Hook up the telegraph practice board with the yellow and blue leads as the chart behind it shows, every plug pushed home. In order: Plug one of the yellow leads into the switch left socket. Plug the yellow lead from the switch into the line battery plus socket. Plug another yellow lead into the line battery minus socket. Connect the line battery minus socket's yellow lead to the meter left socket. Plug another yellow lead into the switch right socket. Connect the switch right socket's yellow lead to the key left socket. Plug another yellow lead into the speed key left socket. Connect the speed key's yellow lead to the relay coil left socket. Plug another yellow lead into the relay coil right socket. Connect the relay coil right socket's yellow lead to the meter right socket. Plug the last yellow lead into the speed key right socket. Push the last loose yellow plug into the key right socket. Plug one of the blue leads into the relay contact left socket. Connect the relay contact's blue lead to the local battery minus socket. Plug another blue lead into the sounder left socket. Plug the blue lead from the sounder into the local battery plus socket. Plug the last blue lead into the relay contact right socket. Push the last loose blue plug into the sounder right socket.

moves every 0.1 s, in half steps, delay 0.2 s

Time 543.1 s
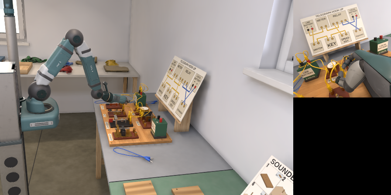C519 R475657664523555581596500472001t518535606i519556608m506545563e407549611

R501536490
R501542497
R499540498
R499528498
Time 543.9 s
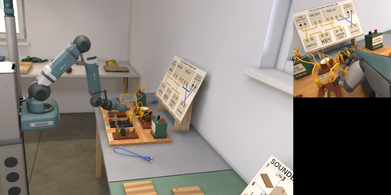C519 R475669660526555580595500469001t518535606i519556608m506545563e416557615

hold
R500494513500498500500
R502488524500496500500
R504486528500496500500
R505488529500494500500
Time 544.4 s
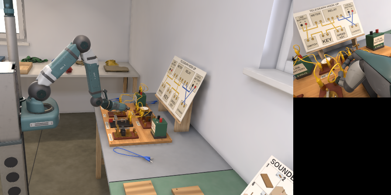C519 R475668662525554580596500471001t518535606i519556608m506545563e416557615

R504492532500494500500
R504496532500494500500
R502498524
R500498513
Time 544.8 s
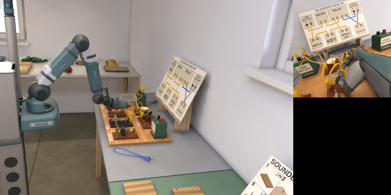C519 R476666668522555581597500474001t518535606i519556608m506545563e414556616

hold
R501500502500500500500
hold
hold
R496508505500498500500
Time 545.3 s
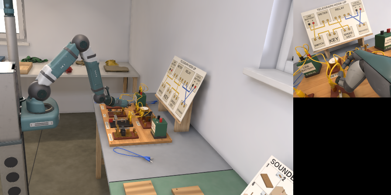C519 R477666671520555581597500476001t518535606i519556608m506545563e414557617

R493516508
R492516515500496500500
R492510518500496500500
R492510518500496500500
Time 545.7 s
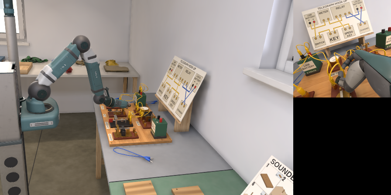C519 R476668672519555581597500477001t518535606i519556608m506545563e415558619

R493512517500496500500
R498500508
R503486496
R503480489500502500500
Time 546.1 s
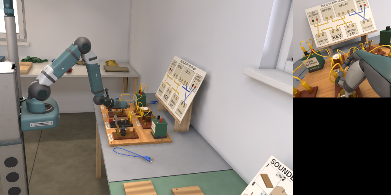C519 R474670676517555582598500480001t518535606i519556608m506545563e415560621

R507482487500504500500
R509488484500504500500
R507494480500504500500
R505498484500504500500
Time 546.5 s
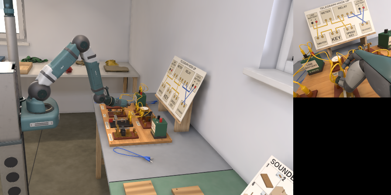C519 R475666674518555582598500478001t518535606i519556608m506545563e414558619

R503498489
hold
hold
hold
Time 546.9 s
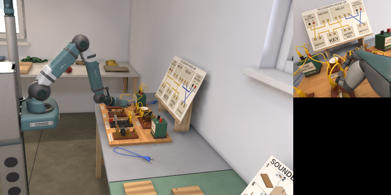C519 R476666671520555581597500476001t518535606i519556608m506545563e414557618

R501504502500498496500
R502508504499498494500
R501510502500498496500
R500510500
R500508500
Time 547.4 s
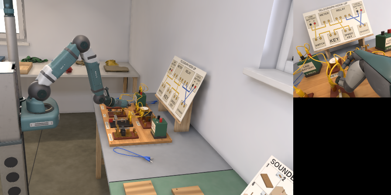C519 R477667671521555581597497477001t518535606i519556608m506545563e415558618

R500508500
R500508500
R499508498
Rt500510496i502491495
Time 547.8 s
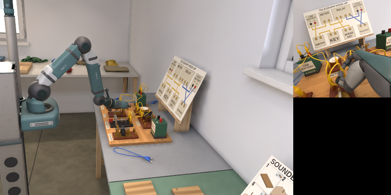C519 R477669672521554581597496477001t519535606i519556608m506545563e416559619

R500508500t500511495i502489494
Rt500513493i502487492
Rt500515492i503486491
Rt501517491i503484490
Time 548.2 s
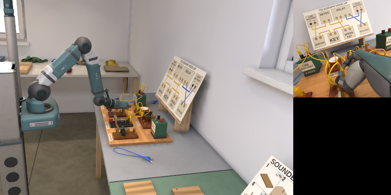C519 R477669671521554581597496477001t519535606i519556607m506545563e417560620

Rt500517490
hold
R497504499
R497500499
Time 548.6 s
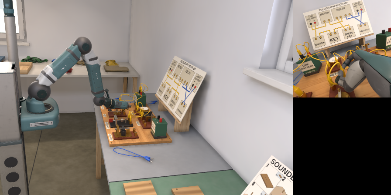C519 R477669672521554581597496477000t519535605i519556607m506545563e417560620

R497498499
R499496498
R499494498t501515492
R496498497t501511495i503488493m500501499
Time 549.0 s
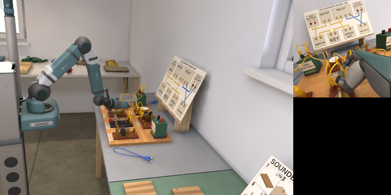C519 R476669672521554581597497477000t518536605i519556607m506545563e416560619

R495502498t501507497i502491495
R497506499i502492495
R500506500
R500506500i501491495
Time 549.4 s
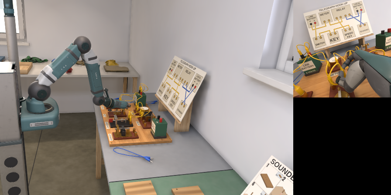C519 R476668671521554581597497477001t518535606i519556607m506546562e416559619

R500508500t500510495i501490494m500499501
R500508500t500512494i502488493
R500508500t501514493i503486492
R500508500t501515492i503485490
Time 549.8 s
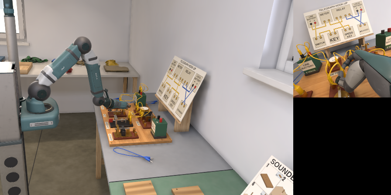C519 R476669671521554581597496477001t519535605i519556607m506545562e416560620

Rt501517491i502484490
hold
hold
R497504499i504484489
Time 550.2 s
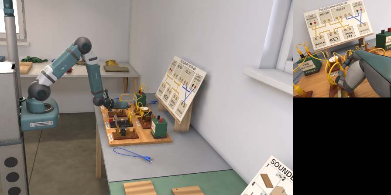C519 R476669671521554581597496477000t519535605i519556607m506545563e416560620

R499500498
R500494500
R501490502t500513494i503487492m500500499
R504496503t500509496i502490494m500501499
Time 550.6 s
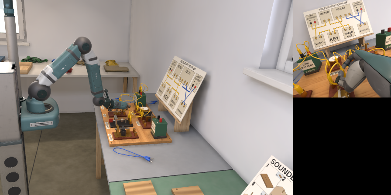C519 R476669671521554581597497477000t519535605i519556607m506545563e416560619

R509502504t500507498i502492496
R506506503
R501506502t501507497
R500506500t501509496i501491495
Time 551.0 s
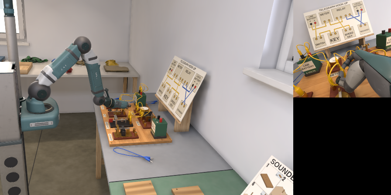C519 R477668672521554581597497477001t518535606i519556607m506546562e416559619

R502508499t501511495i501490494m500499501
R500510500t501513494i501488493
Rt500514492i501487491
R500508500t500516491i501485490
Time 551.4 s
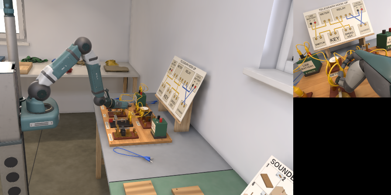C519 R477669672521554581597496477001t519535606i520556607m506545562e417560620

Rt501517491i502483489
hold
hold
R497502499
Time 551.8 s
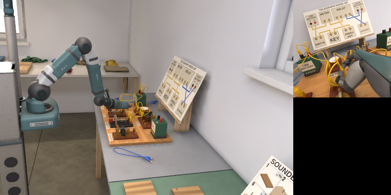C519 R477669672521554581597496477000t519536605i519556607m506545563e417560620

R497498499
R500492500
R500486500
R500486500t502513493i503486491
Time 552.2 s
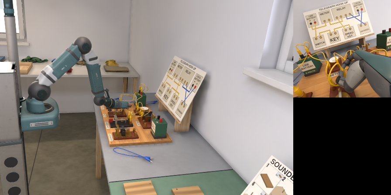C519 R477669672521554581597497477000t518536605i519556607m506545563e416560619

R500492500t501509496i502490494m500501499
R500496500t501506497i502492495
hold
hold
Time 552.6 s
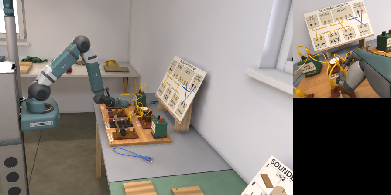C519 R477666672521554581597497477000t517535606i521556608m506545562e415558619

hold
hold
R497504499508504502500
R496510497515506506500
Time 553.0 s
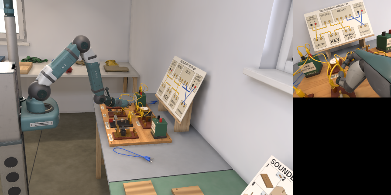C519 R477666672521554581597497477001t517535606i520556607m506546562e415558618

R499512498510506506500
R500510500504502503500
R500508500
R500506500
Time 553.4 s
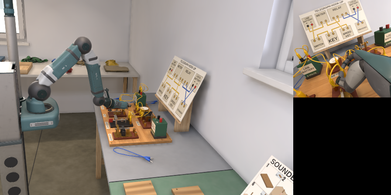C519 R477668672522549584597502474001t517535606i520556607m506546562e416560620

R500506500
R499506498
R500506500
R500504500
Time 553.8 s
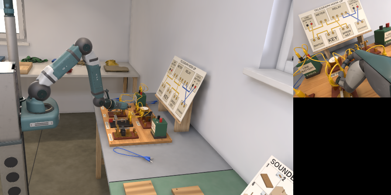C519 R477669672522549584597502474001t518535606i520556607m506546562e417561620

Rt502509496m500499501
Rt502510495i501490494
Rt502512494i501488493
Rt502514493i502487492
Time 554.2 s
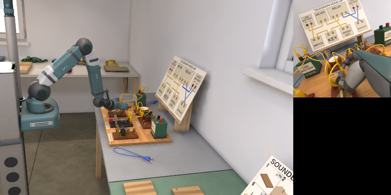C519 R477670672522549584597501474001t518535606i520556607m506545562e418561621

hold
R500502500t501510496i500490494
R500506500t502512495i502488493
Rt503514493i503487491
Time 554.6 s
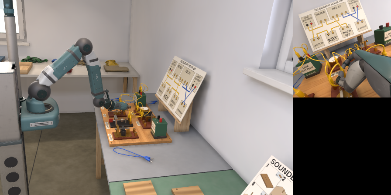C519 R477670672522549584597501474000t518535605i519556607m506545563e418561621

Rt502516492i503485490
Rt503517491i504484489
hold
hold
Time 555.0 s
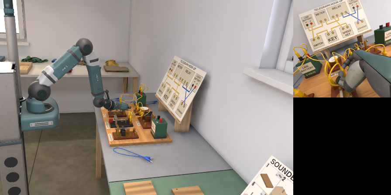C519 R477670672522549584597501474000t518535605i519556607m506545563e418562621

hold
hold
R497506499
R497508499
R499510498
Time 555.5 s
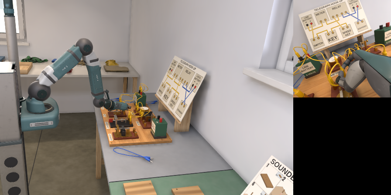C519 R477670672522549584597501474000t518535605i519556607m506545563e418562621

R499512498
hold
hold
hold
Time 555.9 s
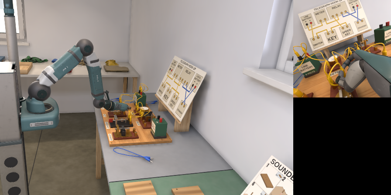C519 R477672672522549584597501474000t519536605i519556607m506545563e419563621

hold
R497504499
R497506499t503521488i505480484
R497510499t503521487i505479483
R497516499
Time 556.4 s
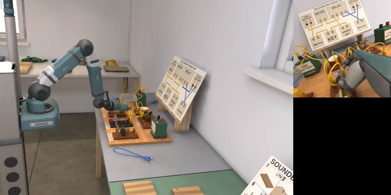C519 R477672672522549584597501474000t519536605i519556607m506545563e419563621

R497520499t503521487
R497522499
R495524498t501521487i504479485
R495524498
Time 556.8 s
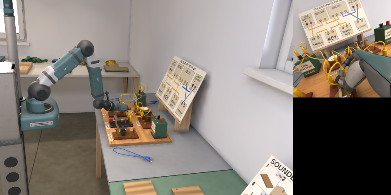C519 R477673672522548585597501474000t520536604i519556607m506545563e420564622

hold
R497522499
hold
hold
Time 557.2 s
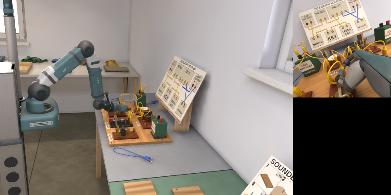C519 R477673672522549585597500474000t521537603i519556607m506545563e420565622

R497510499
R497502499
R497502499
hold
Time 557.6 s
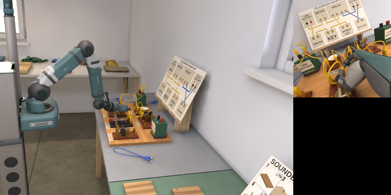C519 R477673672522549584597501474000t521537603i519556607m506545563e420565622

hold
R502500499500500500500
hold
hold
hold
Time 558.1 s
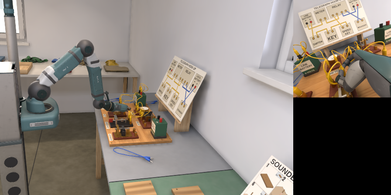C519 R477673672522550584597501474000t520537604i519556608m506545563e419564622

Rt501513493i503486491
Rt500502499i500497499
R500502500t500498500i500501500
Rt500497500i500503500
Rt499495501i500506499m500500502
Rt498494502i500506499m500499506
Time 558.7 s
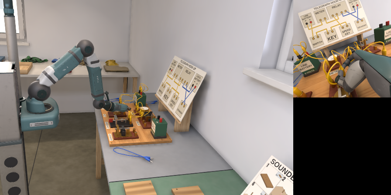C519 R477673672522549584597501474001t520535605i518558609m506545563e419564622

Rt497496502
Rt498500501i499501500m500500506
Rm500500506
hold
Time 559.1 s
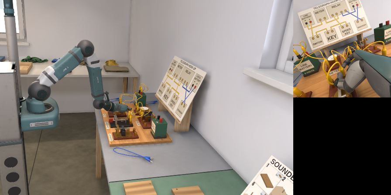C519 R477673672522549584597501474010t518529606i518564607m506544568e420564622

R500498500
R499492498498500501500m500500501
R498486496m500500501
R500484496496500500500
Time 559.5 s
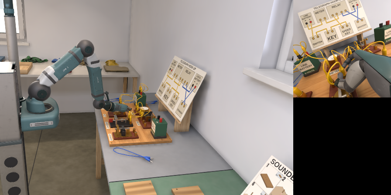C519 R477673672522549584597501474009t517530607i518564608m506544573e419564622

R501482497496498500500
R501482497496498500500
R501486497
R501492497497500499500
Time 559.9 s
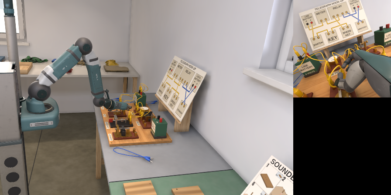C519 R477669671521552583597501475009t517530607i518564608m506543574e417560620

hold
R500500500500500500500
hold
Rt500505500i500495500
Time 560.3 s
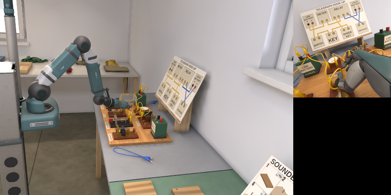C519 R477668671521553582597500475009t517530607i518564608m506543574e415558618

hold
Ri500495500
Ri501495500
Ri501495500
Rt500501500i501495500
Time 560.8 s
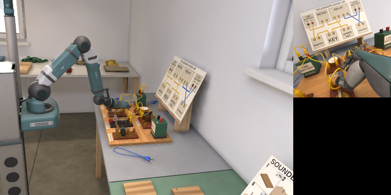C519 R477668671521553582597500475001t517535607i518559608m506543574e415558618

Rt500502500i500495500
Rt500503500i500496500
Rt500503500i500500499
Rt501503498i501497498
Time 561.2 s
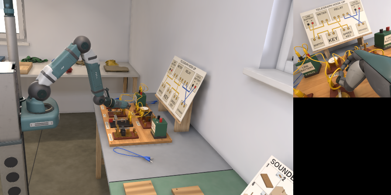C519 R477668671521553582597500475000t517536607i519553609m506543574e415558618

Rt502512493i503487492m500500498
Rt503520486i505480485m500500497
Rt503524482i505477481m500500497
Rt502522484i505479483m500500497
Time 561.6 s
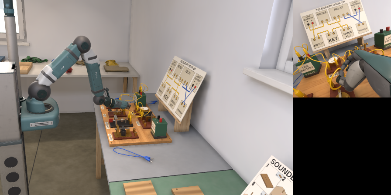C519 R477668671521553582597500475000t518538606i519552608m506543573e415558618

Rt502519487i505481485m500500497
Rm500500497
Rt502520486m500500497
R500502500t502521486i505480484m500500497
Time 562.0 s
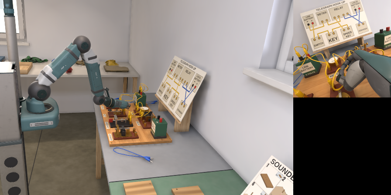C519 R477667671521553582597500475000t519539605i519551608m507544568e415558618

R499506503t502521485m500500497
R497510504t502522485i505479483
R496514502m500501498
R498518501t502522484i505479482
R498522501m500501498
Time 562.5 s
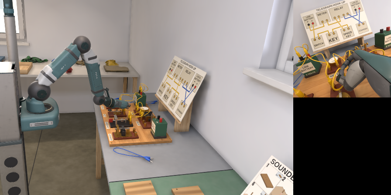C519 R477667671521553582597500475000t519540605i519551607m507544565e416559619

R498526501
R498530501
R497530499
hold
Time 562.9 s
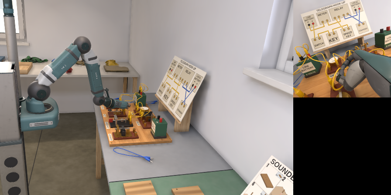C519 R477668671521552583597499475000t519540605i520551607m507545563e416560619

R496530500
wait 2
R498532501
R498534501
R498536501t502521487i505480485
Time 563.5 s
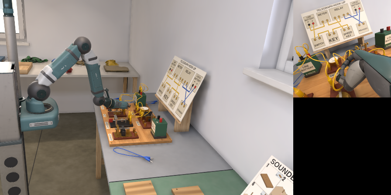C519 R477668671522552583597499475000t519540604i520551606m507545563e417560619

R496538502t501519490i504482488
Rt501517492i503484490m500500501
Rt500514494i502486492m500500502
R496538502t500512496i502489494m500499503
Rt499509498i501491496m500499503
Rt499507498i501493497m500499503
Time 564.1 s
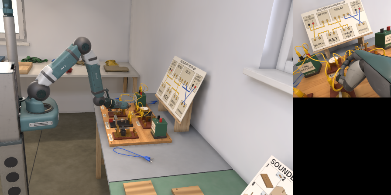C519 R477669671522552583597499475000t520539604i520551606m507545564e417560620

Rt498504500i500495499
R496538502499500503500m500500502
hold
R499534503
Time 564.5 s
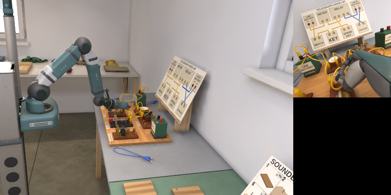C519 R477669671522552582597499475000t521539603i519552607m507544567e417560620

Rt495505501i502492496m500500501
hold
Rt495506500i501491495
Ri498490495
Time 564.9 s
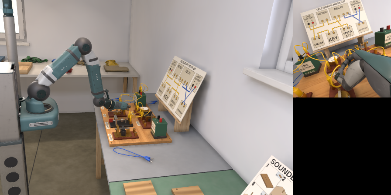C519 R477670671522552582597499475000t524540602i522553608m507544569e417561620

Rt494506499i498489494
R499532503t494507499
R496534502i500488493
R496536502
